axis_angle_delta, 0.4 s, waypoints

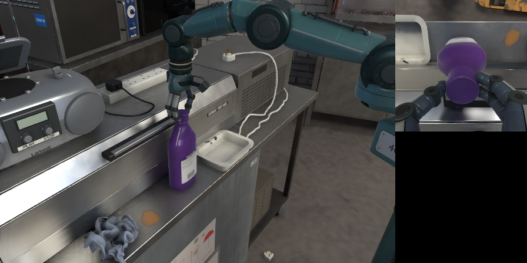R 420 -481 249, 0 0 -100, 87 50 0, 30, tips 0 -22 122, 10 23 123, -10 23 123. Camera 706 253 670, -35 -78 -52, -91 41 0

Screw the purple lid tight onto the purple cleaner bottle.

position: -0.2 0.1 -0.6; rotation: 0.00 0.01 -1.00 47.3; gripper: 1.5; thumb: 0.0 2.4 -1.0; index: 0.0 -1.9 -0.6; middle: 0.0 -1.9 -0.6
